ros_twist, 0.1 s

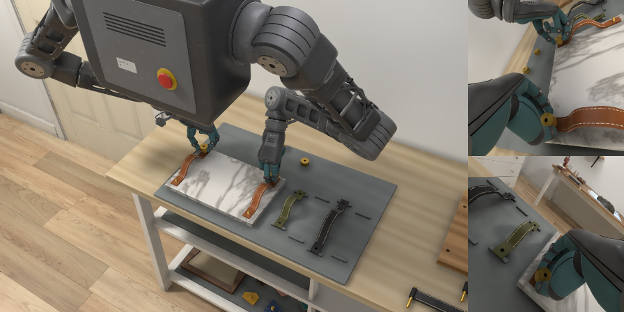R 222 -123 56, -1 0 -100, -98 -19 1, 19, tips 16 30 124, 24 64 126, 7 64 125, -10 43 56. L 218 132 57, 1 1 -100, -49 87 0, 20, tips 15 -29 124, 23 -63 125, 6 -64 125, -10 -43 57. Base. Camera -665 -621 1094, 59 43 -69, 54 -84 -6

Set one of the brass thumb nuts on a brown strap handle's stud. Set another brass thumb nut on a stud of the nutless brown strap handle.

right_twist: {linear: {x: 0.000, y: 0.000, z: 0.000}, angular: {x: 0.05, y: 0.06, z: -1.54}}
right_gripper: {position: 0.005}
right_thumb: {thumb_x: 0.000, thumb_y: 0.000, thumb_z: 0.000}
right_index: {index_x: 0.000, index_y: 0.000, index_z: 0.000}
right_middle: {middle_x: 0.000, middle_y: 0.000, middle_z: 0.000}
right_ring: {ring_x: 0.000, ring_y: 0.000, ring_z: 0.000}
left_twist: {linear: {x: 0.005, y: 0.010, z: 0.002}, angular: {x: 0.00, y: 0.00, z: -1.40}}
left_gripper: {position: 0.005}
left_thumb: {thumb_x: 0.000, thumb_y: 0.000, thumb_z: 0.000}
left_index: {index_x: 0.000, index_y: 0.000, index_z: 0.000}
left_middle: {middle_x: 0.000, middle_y: 0.000, middle_z: 0.000}
left_ring: {ring_x: 0.000, ring_y: 0.000, ring_z: 0.000}
cmd_vel: {linear: {x: 0.000, y: 0.000}, angular: {z: 0.00}}
